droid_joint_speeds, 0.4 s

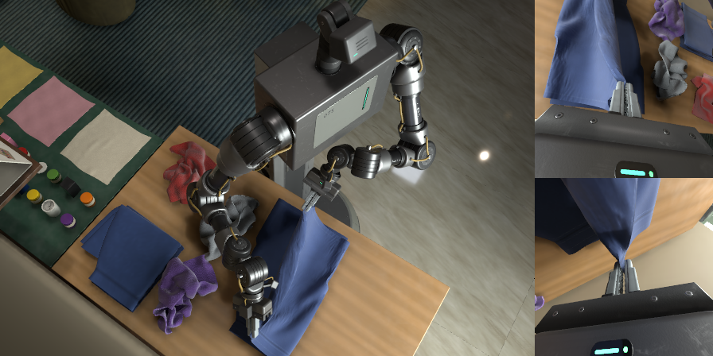R joints -22 19 21 123 -8 -69 74, 376 -523 904, 53 -43 -73, 83 42 36, 5. L joints 31 0 -84 126 -67 -67 100, 175 -150 956, 8 -70 -71, -95 -27 16, 3. Torso joints 858. Base. Camera 656 -632 2482, -37 26 -89, 61 79 -3

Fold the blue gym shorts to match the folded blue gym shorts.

[-0.20, -0.05, 0.15, -0.12, -0.20, 0.38, 0.17, 0.94, 0.03, -0.05, -0.80, -0.28, 1.52, -0.27, -0.97, 0.94, 0.004, 0.000, 0.000, 0.000]
